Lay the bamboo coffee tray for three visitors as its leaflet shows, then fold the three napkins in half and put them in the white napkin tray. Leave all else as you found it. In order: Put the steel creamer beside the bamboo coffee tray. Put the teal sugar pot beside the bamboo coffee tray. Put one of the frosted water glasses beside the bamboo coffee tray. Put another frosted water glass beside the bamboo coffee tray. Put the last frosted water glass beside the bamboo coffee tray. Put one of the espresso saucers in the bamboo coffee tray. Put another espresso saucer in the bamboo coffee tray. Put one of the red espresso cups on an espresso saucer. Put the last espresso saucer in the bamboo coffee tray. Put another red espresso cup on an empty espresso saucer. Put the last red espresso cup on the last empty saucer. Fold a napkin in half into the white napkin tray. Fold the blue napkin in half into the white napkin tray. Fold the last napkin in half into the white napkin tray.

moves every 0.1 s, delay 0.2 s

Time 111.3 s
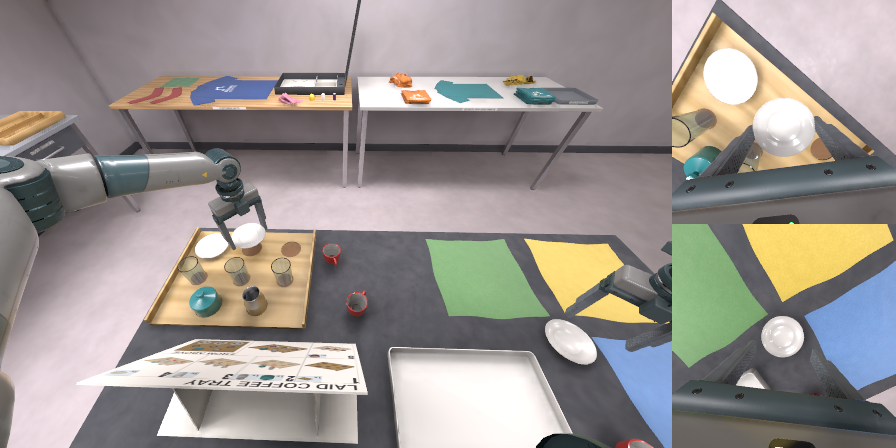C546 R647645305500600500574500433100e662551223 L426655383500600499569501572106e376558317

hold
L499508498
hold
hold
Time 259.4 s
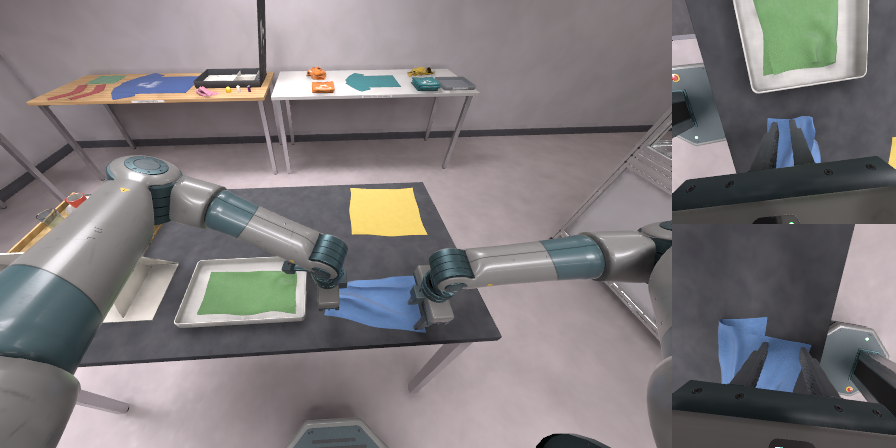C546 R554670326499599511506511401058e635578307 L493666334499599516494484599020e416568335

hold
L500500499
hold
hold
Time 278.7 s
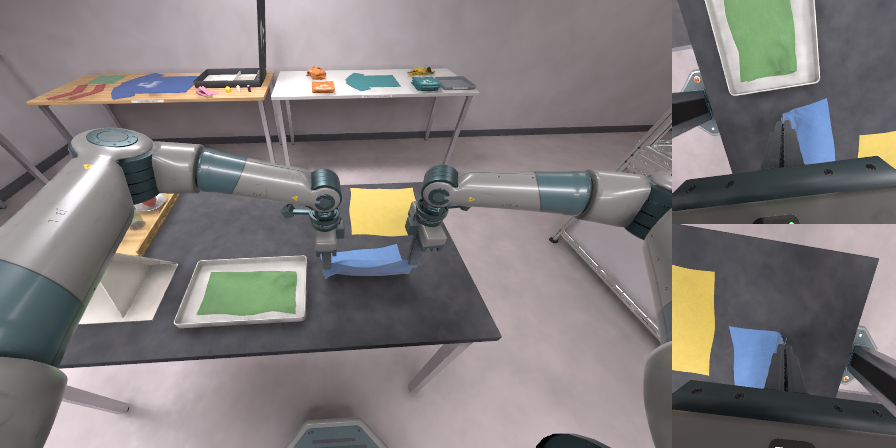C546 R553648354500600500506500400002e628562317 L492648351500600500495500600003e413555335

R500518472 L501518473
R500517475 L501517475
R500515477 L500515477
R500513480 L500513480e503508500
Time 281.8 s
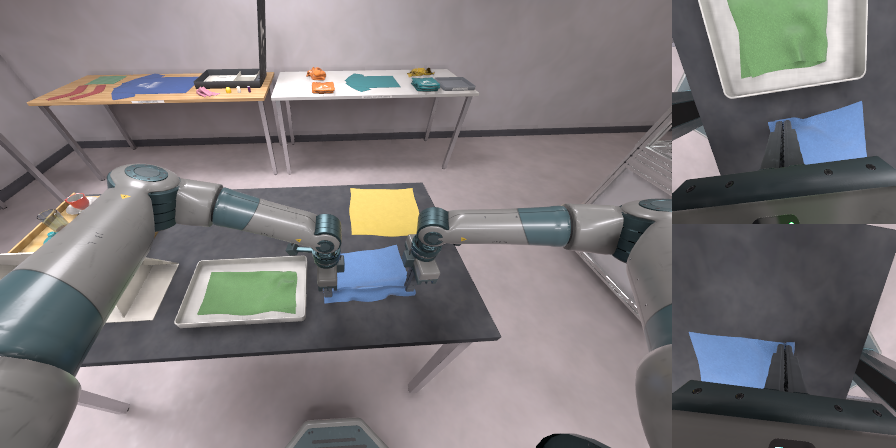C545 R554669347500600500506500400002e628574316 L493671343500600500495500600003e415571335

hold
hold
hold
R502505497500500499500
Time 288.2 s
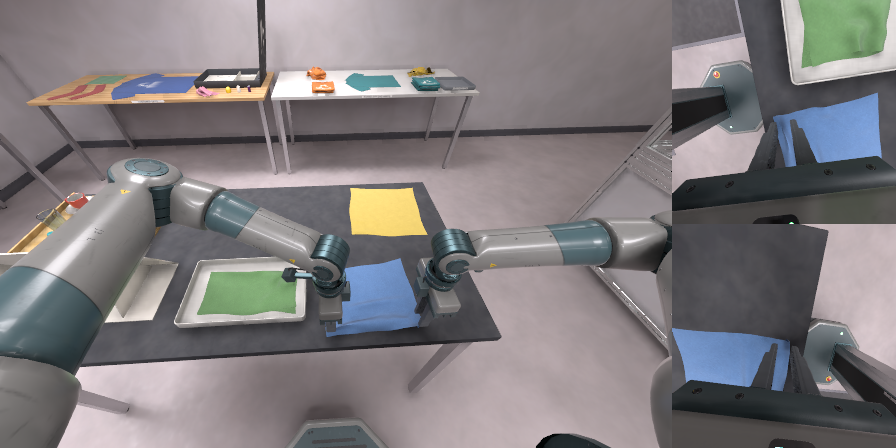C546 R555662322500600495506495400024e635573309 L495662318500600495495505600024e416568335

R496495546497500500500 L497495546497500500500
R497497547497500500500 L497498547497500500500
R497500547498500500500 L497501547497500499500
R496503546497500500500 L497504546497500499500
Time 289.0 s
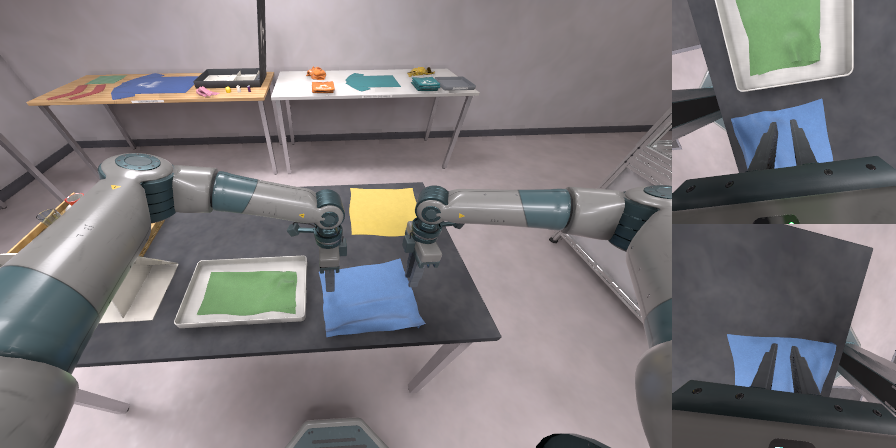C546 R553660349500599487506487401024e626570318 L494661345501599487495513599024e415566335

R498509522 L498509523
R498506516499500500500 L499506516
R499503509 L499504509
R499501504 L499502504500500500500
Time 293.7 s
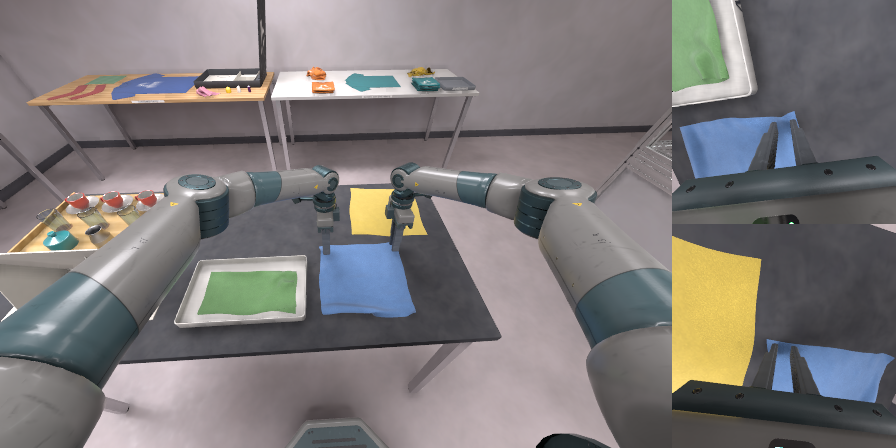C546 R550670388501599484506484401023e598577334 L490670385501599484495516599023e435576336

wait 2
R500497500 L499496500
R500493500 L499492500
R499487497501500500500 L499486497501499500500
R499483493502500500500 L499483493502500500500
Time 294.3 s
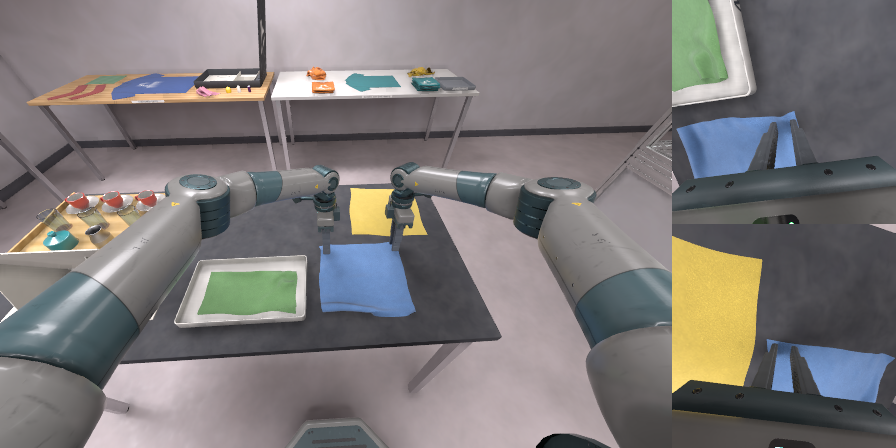C546 R550670388501599484506484401024e598577334 L491670385501599484495516599024e435576336

R499485492 L499485491503500500500
R499490494
hold
hold
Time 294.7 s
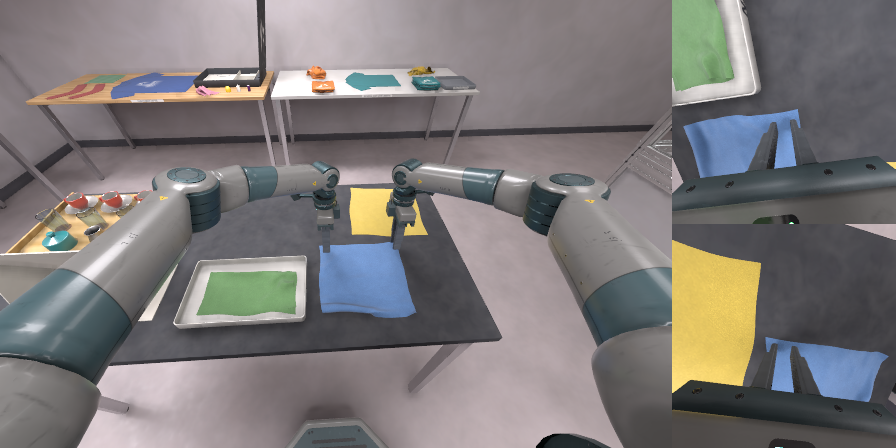C546 R550666386501599486506486401024e601574332 L490666383500599486494514599024e432573336

hold
hold
R499498489504500500534 L499498488503500500534
R498497479507500500500 L499497478507500500500e480489500
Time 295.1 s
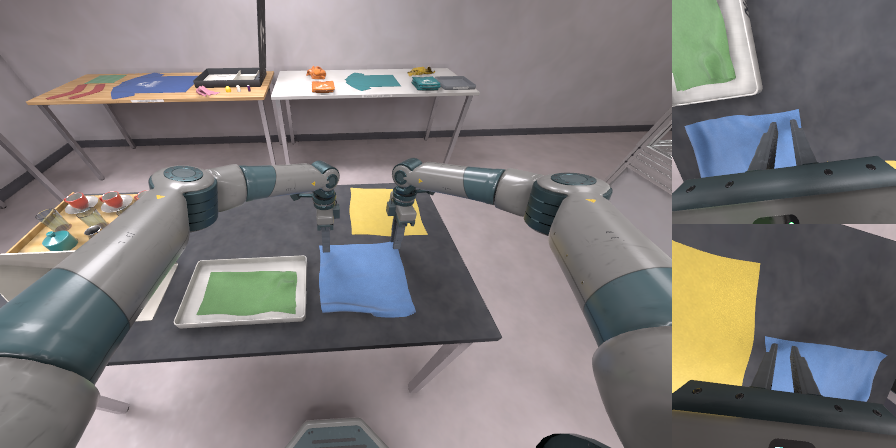C546 R550666386501599486506486401024e601574332 L490666383500599487494513599024e431572335

R498496469510500501500 L499497468510500500500
R497496464511500501500 L500497463511500500500
R497499461509500501500 L500500460509500500500
R497502461 L501503459
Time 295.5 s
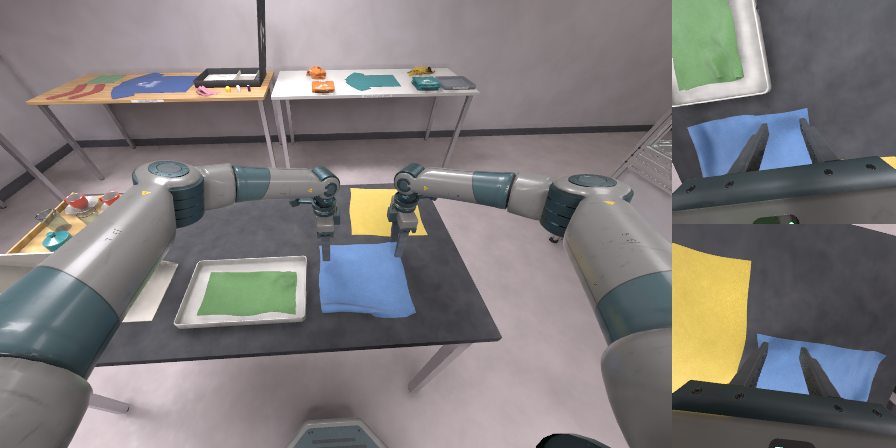C546 R549666381500600493506493400058e607573330 L490666377500600494494506600058e425570335

R498505463503500500500 L500505460
R499506466501500500500e512502492 L501506463
R499506469e509501494 L500506468
R499505473 L500505472
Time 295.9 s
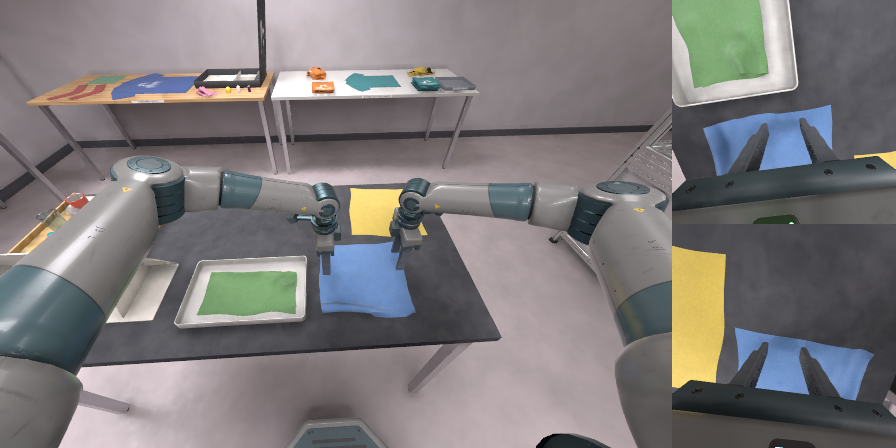C546 R549667370500600500506500400058e616573325 L491667365500600501494499600058e418567335

R499503479 L500503478
R499502484 L500502483
hold
R499501494 L499501494
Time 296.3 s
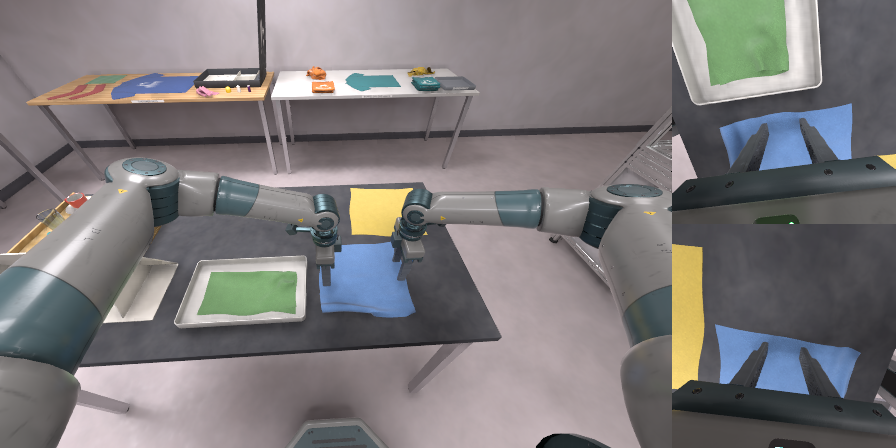C546 R549668362500600501506501400058e619573323 L491668357500600501494499600058e416568335

L499500497
hold
hold
hold
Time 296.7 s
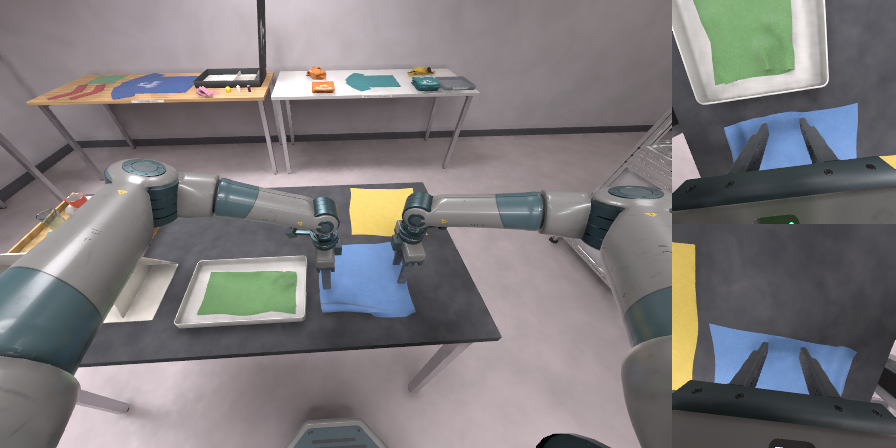C546 R549669360500600500506500400058e620573322 L491669355500600500494500600058e415568334

R500500498 L499501499
R500502498500499500500 L499503499500499500500
R500504498 L499505499
R500505498 L499505498
R500505498500499500500 L499505498500499500500
R500504498 L499504498
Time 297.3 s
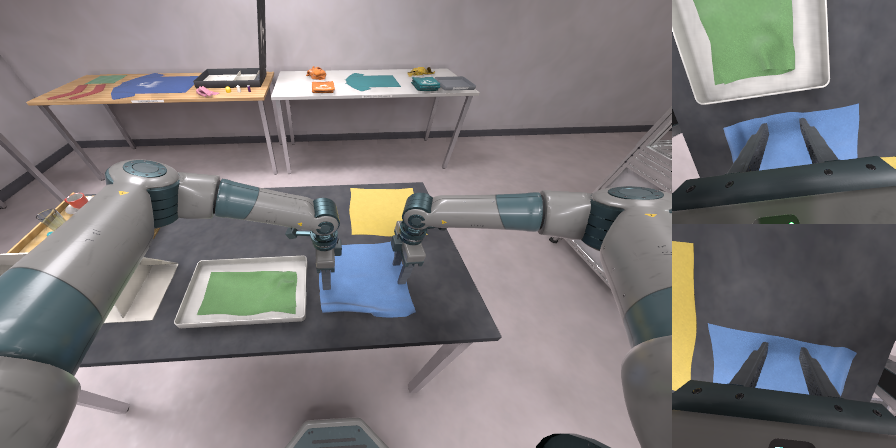C546 R549669360500600500506500400058e620573322 L491670355500600500494500600058e416569334

R499503499500499500500 L499504499500499500500
R499502499 L499503499
R499501499 L499502499500499500500
hold
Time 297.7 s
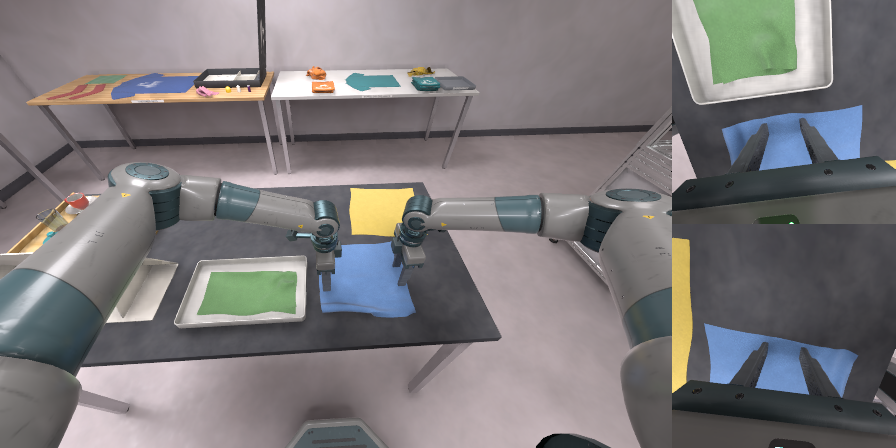C546 R549671359500600500507500400058e620574322 L491671355500600500493500600058e416570334

hold
hold
R499500499500499500497 L499501499500500500497
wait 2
R499500499500500500497 L499501499500500500497
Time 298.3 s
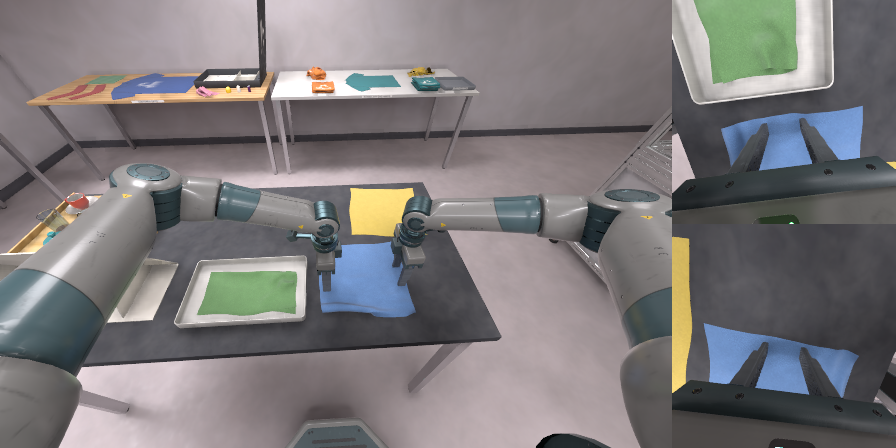C546 R549671360500600500508500400057e619574322 L491672355500600500492500600058e416570334

hold
R500500499500500500497 L499501498500500499497
hold
R500500499500500500497 L499501498500500500497
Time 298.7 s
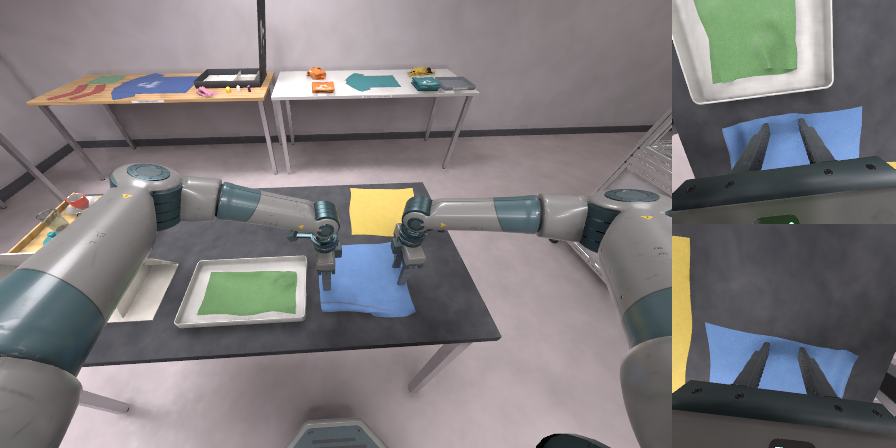C546 R549671360500600500508500400053e619574322 L491672355500600500492500600053e416570334

L499501499500500500500
R499500499500500500497 L499501499500500500497
hold
R499500499500500500497 L499501499500500500497
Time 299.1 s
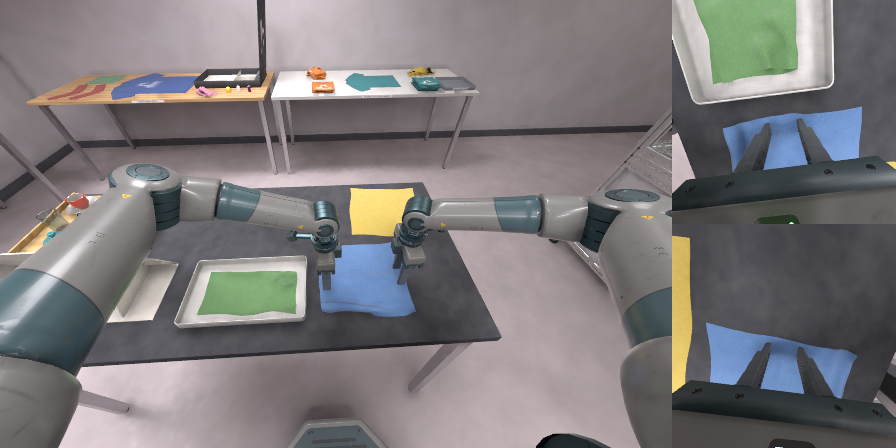C546 R549671360500600500508500400047e620574322 L491672355500600500492500600048e416570334

hold
R499500499500500500497 L499501499500500500497
hold
R499500499500500500497 L499501498500500500497
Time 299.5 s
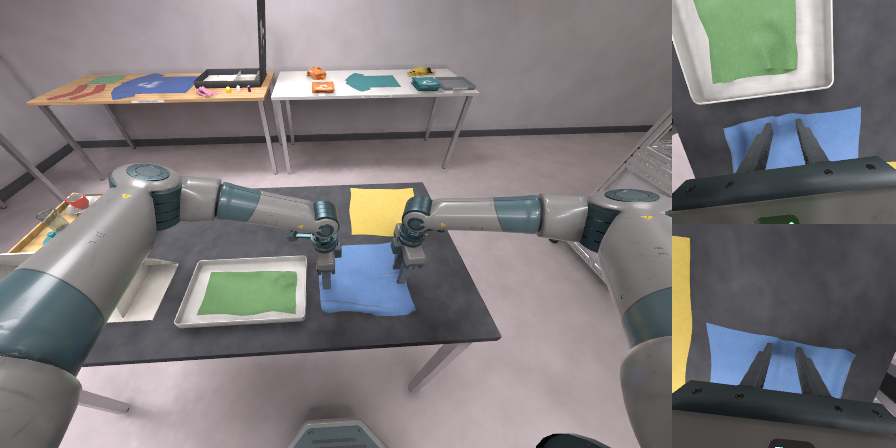C546 R549671360500600500508500400042e619574322 L491672355500600500492500600043e416570334

hold
R500500499500500500497 L499501498500500500497
hold
R500500499500500500497 L499501499500500500497
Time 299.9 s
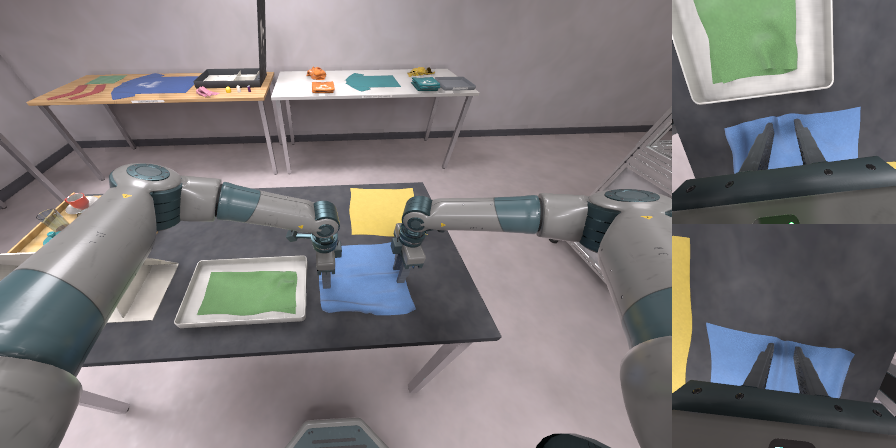C546 R549671360500600500508500400037e619574322 L491672355500600500492500600038e416570334

hold
R499500499500500500497 L499501499500500500497
hold
R499500499500500500497 L499501499500500499497
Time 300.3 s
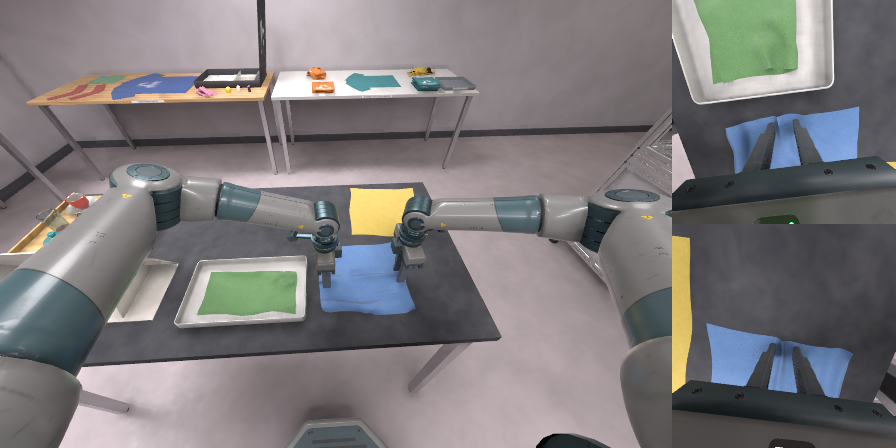C546 R549671360500600500508500400032e619574322 L491672355500600500492500600033e416570334

hold
R500500499500500500497 L499501499500500500497
hold
R500500499500500500497 L499501498500500500497
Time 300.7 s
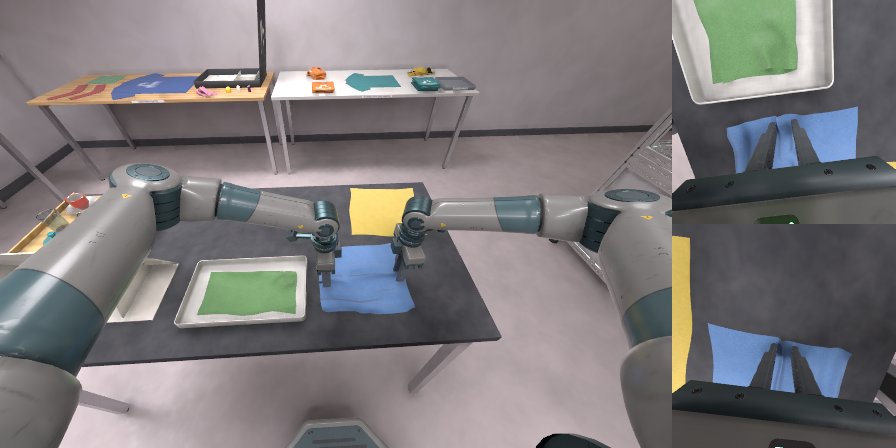C546 R549671360500600500508500400026e619574322 L491672355500600500492500600028e416570334

hold
R499500499500500500497 L499501498500500500497
hold
R499501499500500500497 L499501499500500500497
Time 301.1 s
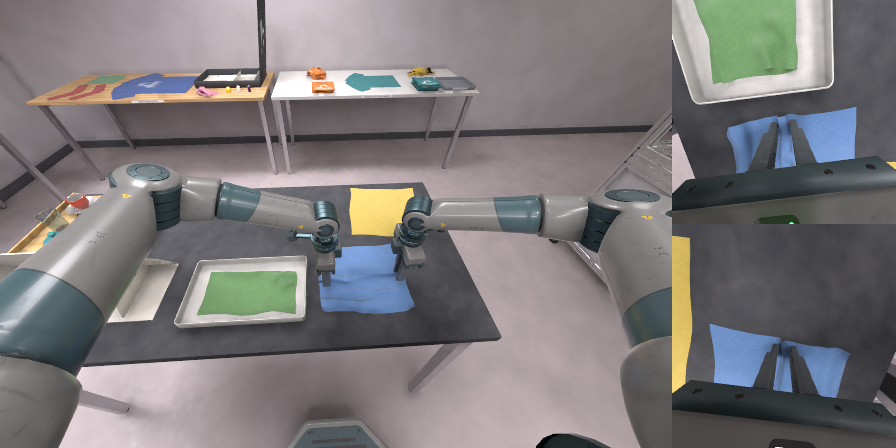C546 R549671360500600500508500400021e619574322 L491672355500600500492500600023e416570334

hold
R499500499500500500497 L499501499500500500497
hold
R500500499500500500497 L499501499500500500497
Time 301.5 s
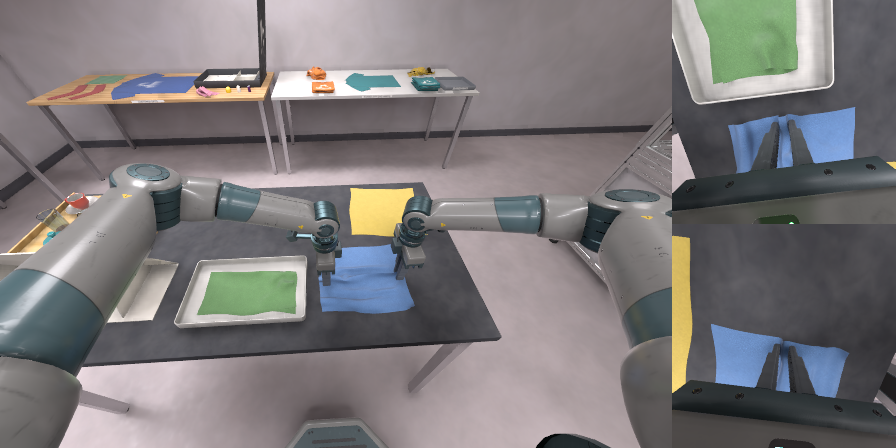C546 R549671360500600500508500400016e619575322 L491672355500600500492500600018e416570334

hold
R500500498500500500497 L499501499500500499497
hold
R499501498500500500497
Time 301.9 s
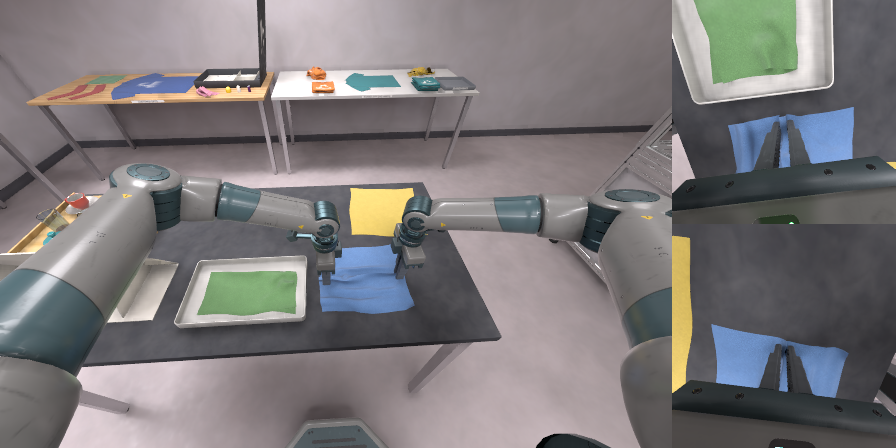C546 R549671360500600500508500400010e619575322 L491672355500600500492500600013e416570334

hold
hold
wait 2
R499500498500500500508 L499501499500500500538
hold
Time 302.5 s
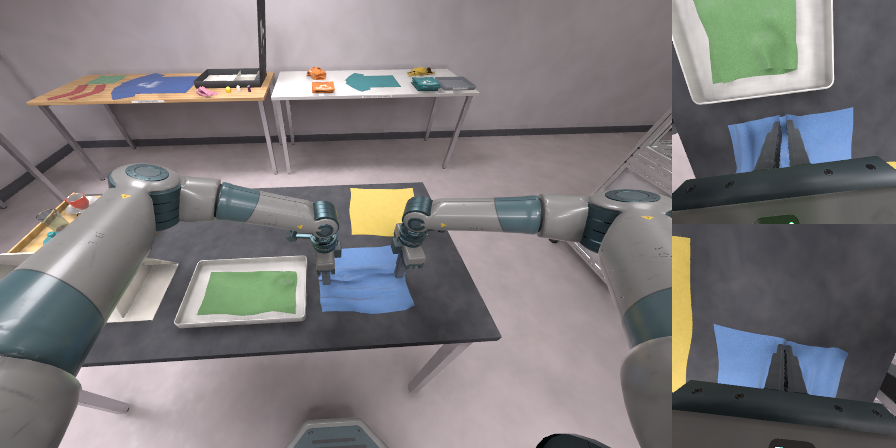C546 R549671360500600500508500400002e620575322 L491672355500600500492500600012e415570334

hold
hold
hold
hold
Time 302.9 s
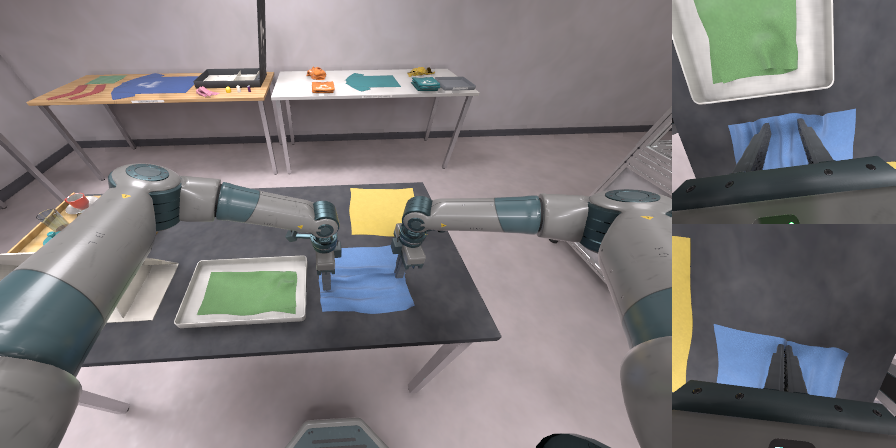C546 R549671360500600500508501400002e620575322 L491672355500600500492500600050e416570334

hold
hold
L499497499
L499494499
L499491499
L499490499
L499492499
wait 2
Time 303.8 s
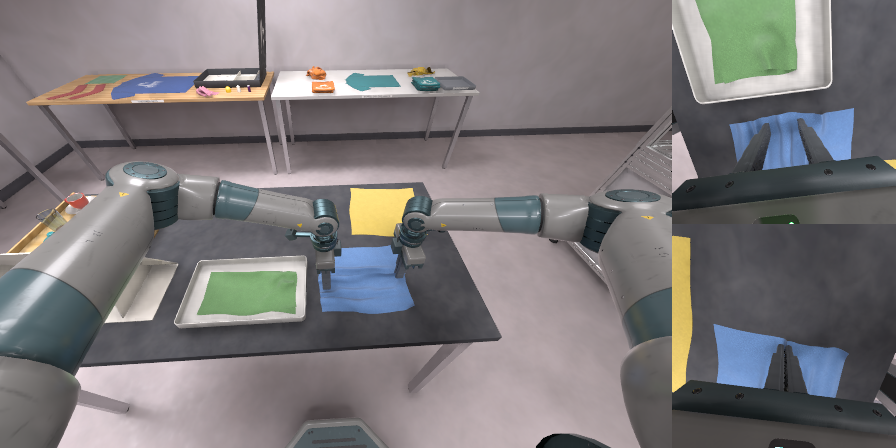C546 R549671360500600500508500400002e620574322 L491670355500600500492500600050e415569334

hold
hold
L500499501500500500494
L499499503
L499499506
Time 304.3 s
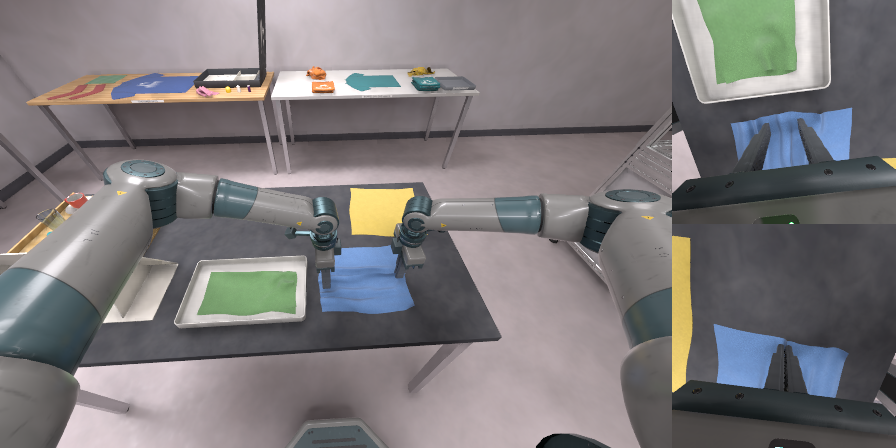C546 R549671360500600500508500400002e620574322 L491669355500600500492500600050e415568334

L499500507
L499502506
L499505503
L499506501
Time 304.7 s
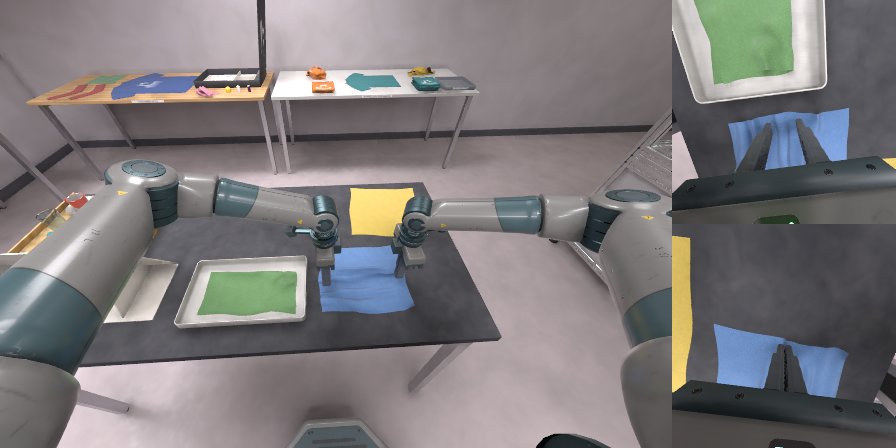C546 R549671360500600500508500400002e620574322 L491669357500600500492500600044e415569334

L499507500
L499505499
L499504499
hold
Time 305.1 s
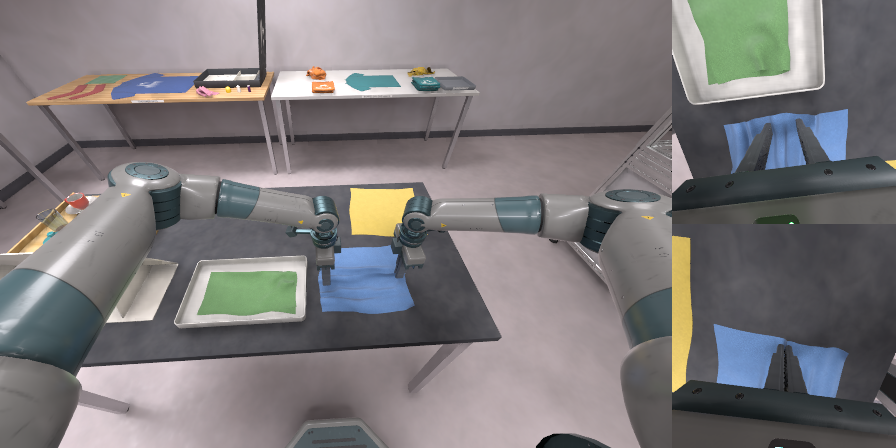C546 R549671360500600500508500400002e620574322 L491670358500600500492500600044e416570334

hold
hold
L499501499500500500497
hold
hold
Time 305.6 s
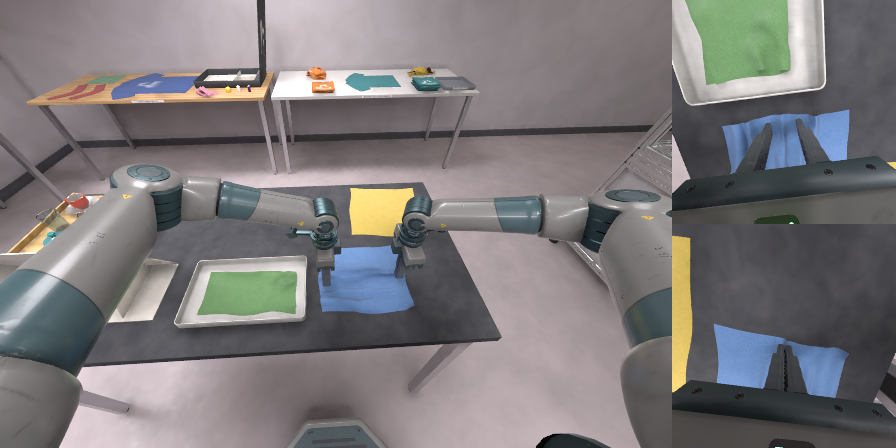C546 R549671360500600500508501400002e620575322 L491671358500600500492500600044e416571334

L500500499500500500497
hold
L499500499500500500497
hold
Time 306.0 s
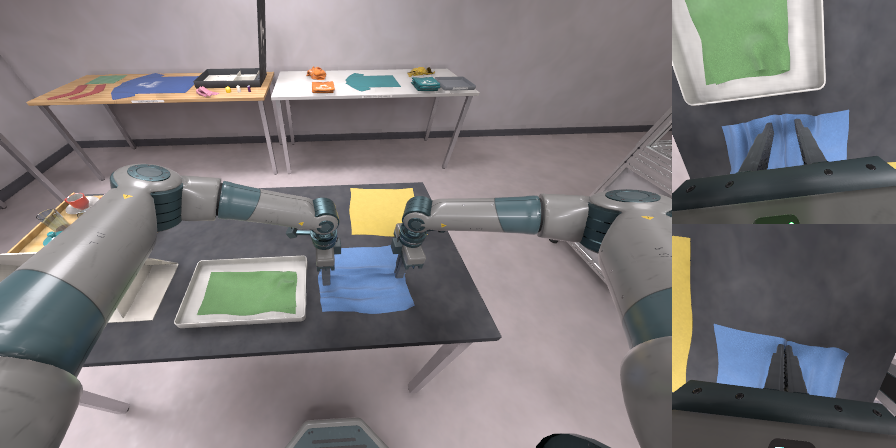C546 R549671360500600500508501400002e620575322 L491672358500600500492500600039e416571334

L499501499500500500497
hold
L499500498500500500497
hold
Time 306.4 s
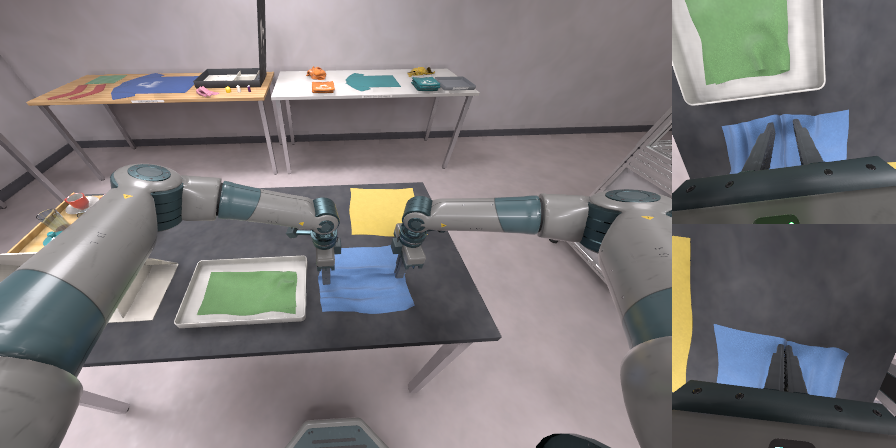C546 R549671360500600500508500400002e620575322 L491671358500600500492500600034e416570334

L499500498500500500497
hold
L499501499500500500497
hold
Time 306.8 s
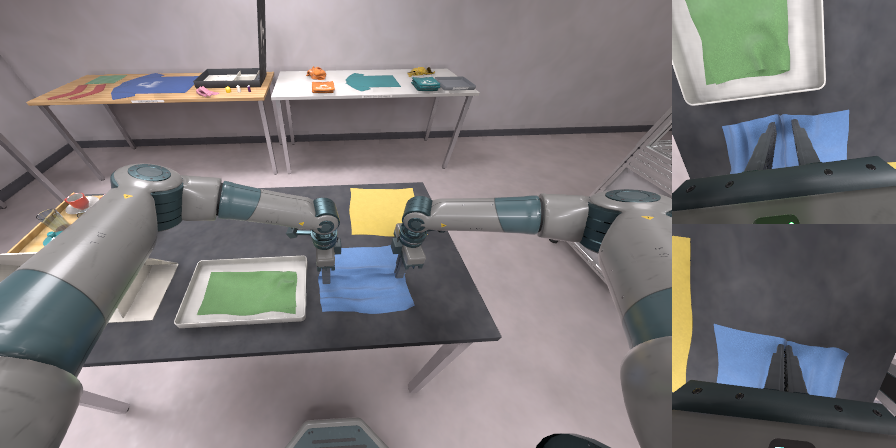C546 R549671360500600500508500400002e620575322 L491671358500600500492500600029e416570334

L500500499500500500497
hold
L500500499500500499497
hold
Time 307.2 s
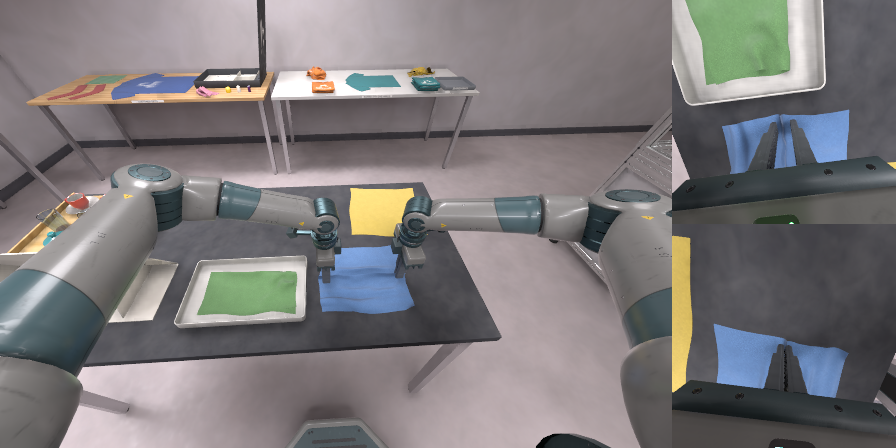C546 R549671360500600500508501400002e620575322 L491672358500600500492500600024e416570334

L499500499500500499497
hold
L499501498500500500497
hold
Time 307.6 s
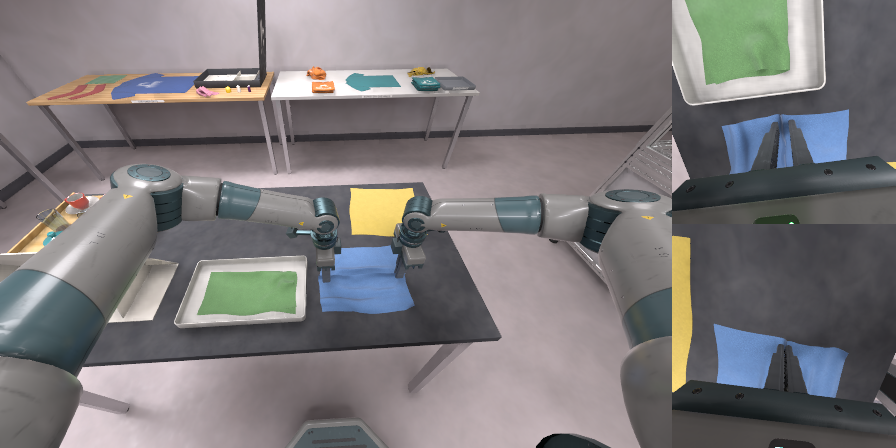C546 R549671360500600500508500400002e620575322 L491671358500600500492500600018e416571334

L499501498500500500497
hold
L499500499500500500497
hold
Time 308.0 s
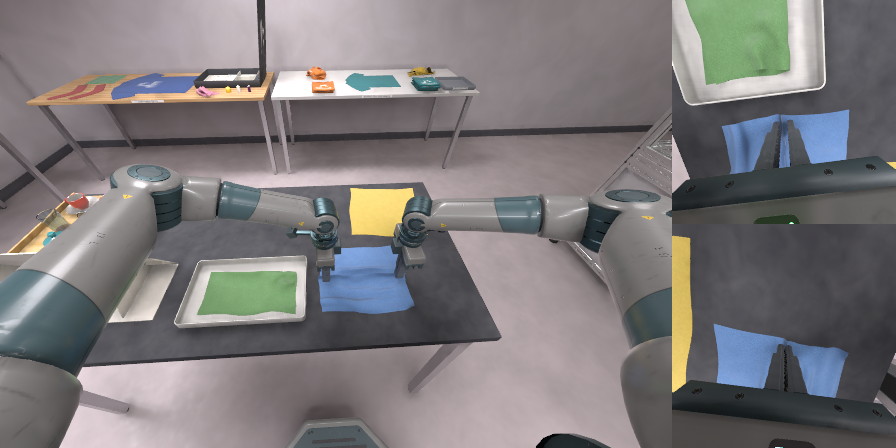C546 R549671360500600500508500400002e620575322 L491672358500600500492500600013e416571334

L499501499500500500497
hold
L499501499500500500497
hold
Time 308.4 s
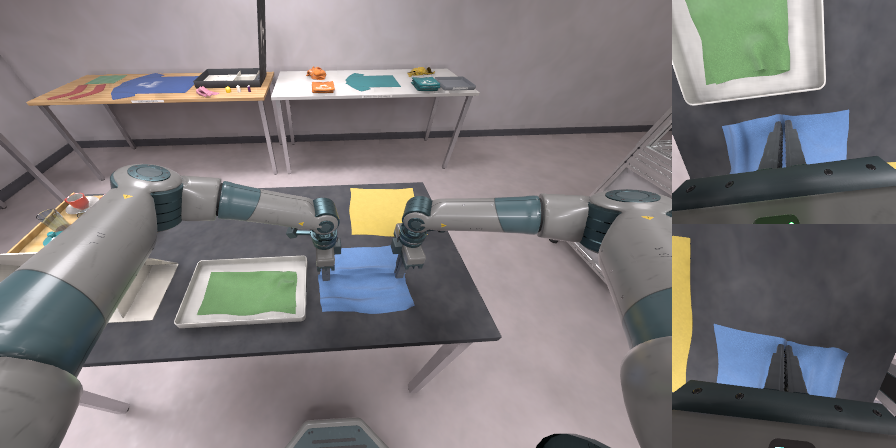C546 R549671360500600500508500400002e620575322 L491671358500600500492500600006e416571334

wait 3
R500498499500500500505 L499498499500500500505
R500495499 L499495499
R500491499 L499491499
R499487499 L500487499e499490501
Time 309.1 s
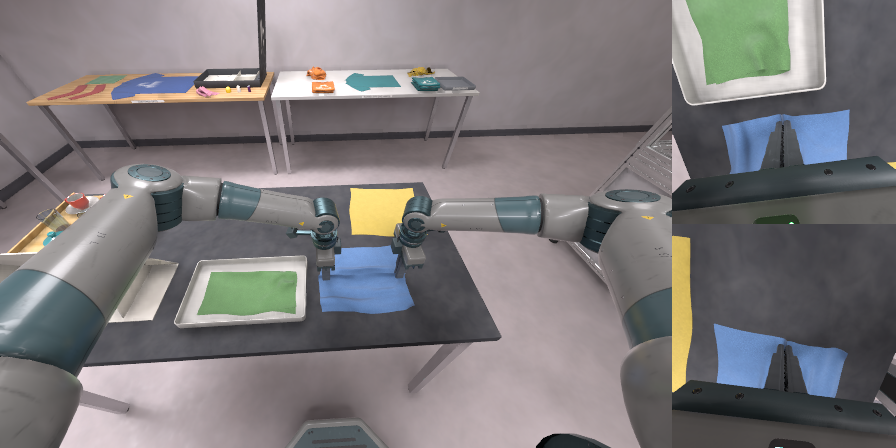C546 R549671360500600500508500400002e620575322 L491671358500600500492500600002e416571334

R499483499 L500483499
R499481498 L499481499
R499478499 L499478499
R499475499 L499475499
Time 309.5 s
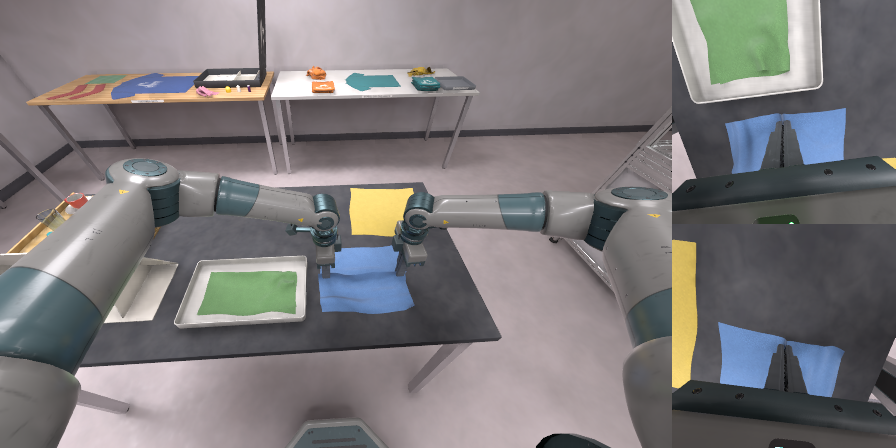C546 R549668359499600500508500400002e620573321 L491668358500600500492500600002e416568334

R499471499 L499472499
R499469499 L499470498
R499468499 L499468499
R499467499 L499468498
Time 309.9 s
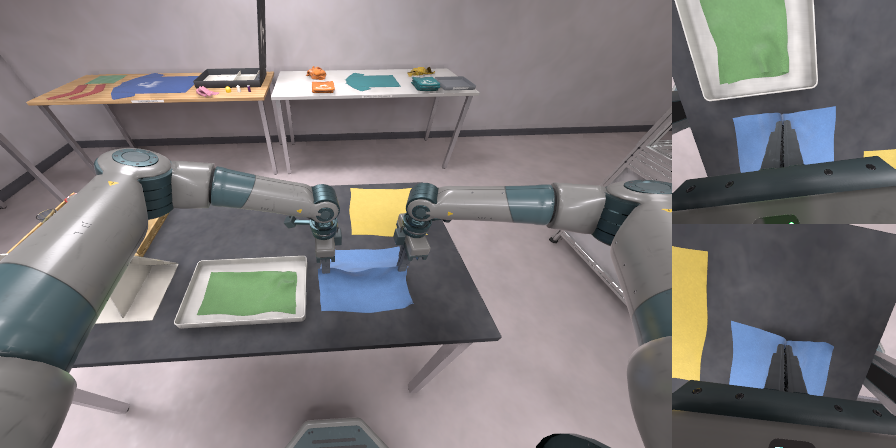C546 R549660359499600501508501400002e622570321 L491660358500600500492500600002e415564335

R499467499 L500467499
R499467499 L499467499
R500468499e500480502 L499467499
R499468498e501481501 L499467499
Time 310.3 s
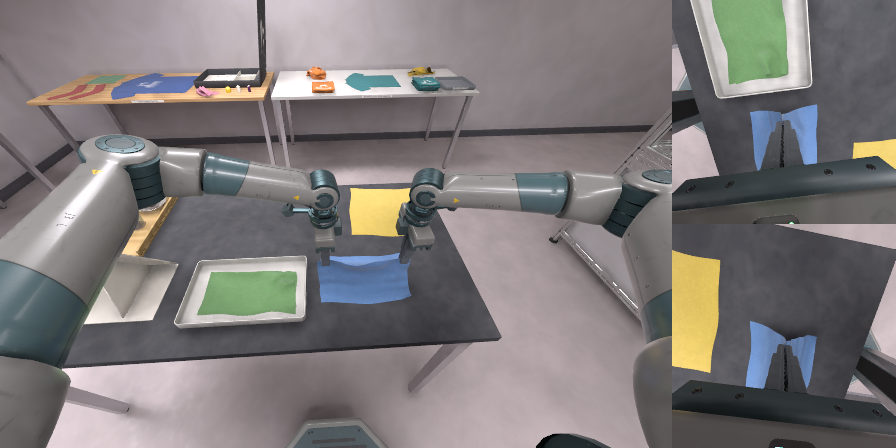C546 R549650360499600501508501400002e623565321 L491651358500600500492500600002e413558335

R499467498 L499468498
R499467498 L499468499
R499468499 L499469499
R499469499 L499470499
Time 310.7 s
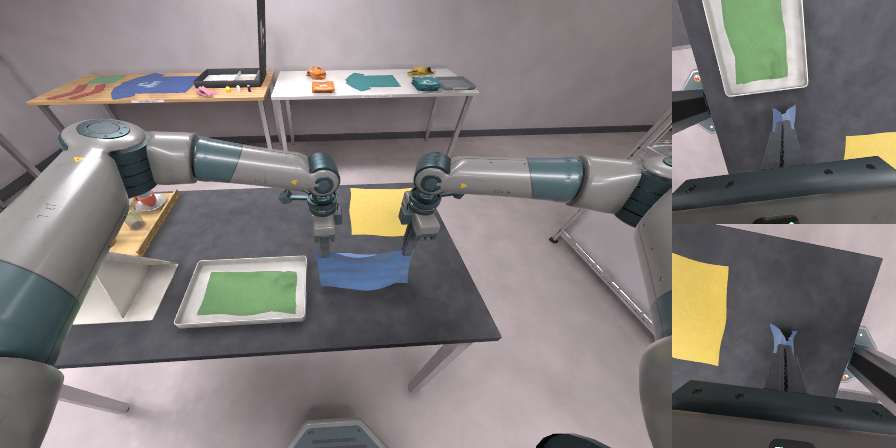C546 R549641359499600501508501400002e624559321 L491641358500600500492500600002e412552335

R499472499 L499472499
R499474499 L499475498e498483498
R500478499 L499477498
R499480499 L499480498
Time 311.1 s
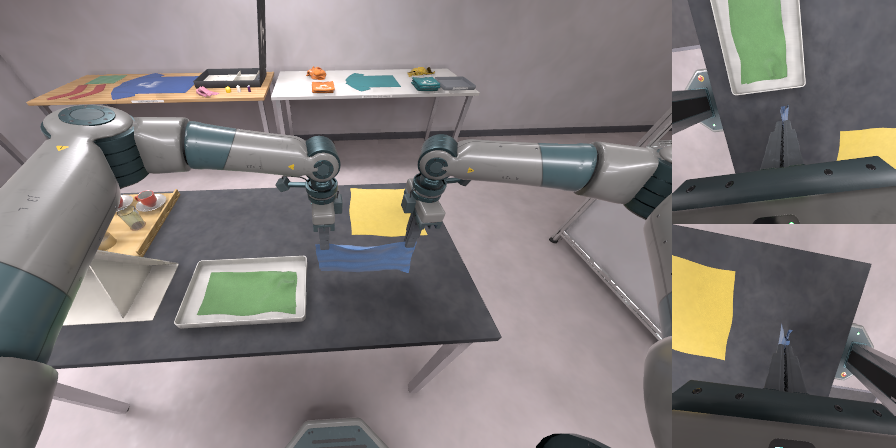C546 R549632359499600500508501400002e624554321 L491632358500600500492500600002e411546334

R499484499 L499484499
R499487499 L499487499
L499492499
R499495499
